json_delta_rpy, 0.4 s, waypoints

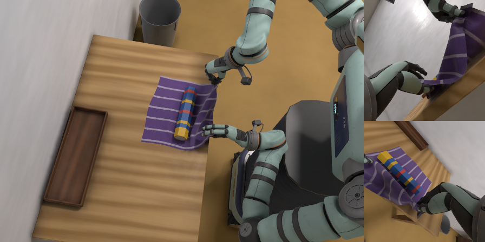R 462 -131 849, -18 1 -98, 98 -7 -18, 0, tips 13 34 105, 19 43 106, 3 38 105. L 451 32 793, 84 7 -54, -54 -5 -84, 30, tips 17 -30 106, 21 -75 106, 2 -70 109. Base. Camera 567 430 1762, -2 -40 -91, -98 -15 9

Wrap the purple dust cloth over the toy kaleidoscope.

{"right": {"position": {"x": 0.1, "y": 0.0, "z": 0.0}, "rotation": {"roll": 0.0, "pitch": 0.1, "yaw": 0.0}, "thumb": {"thumb_x": 5.2, "thumb_y": 35.1, "thumb_z": -20.2}, "index": {"index_x": -5.0, "index_y": -24.6, "index_z": -14.0}, "middle": {"middle_x": 1.1, "middle_y": -10.5, "middle_z": -6.3}}, "left": {"position": {"x": 0.0, "y": -0.1, "z": 0.0}, "grip": 0.20, "thumb": {"thumb_x": 0.4, "thumb_y": -2.0, "thumb_z": -0.6}, "index": {"index_x": -1.1, "index_y": 9.1, "index_z": 1.0}, "middle": {"middle_x": 1.2, "middle_y": 14.3, "middle_z": -3.0}}, "base": {"forward": 0.0, "left": 0.1, "turn_left": 0.0}}
